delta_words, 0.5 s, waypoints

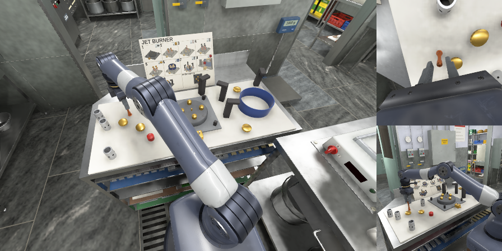R -315 558 568, -1 100 -1, 54 0 -84, 33. Base. Head -14 52. Camera 647, 0 79 61, 100 0 0

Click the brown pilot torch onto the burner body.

R down 14 tipaway 0 B500500500
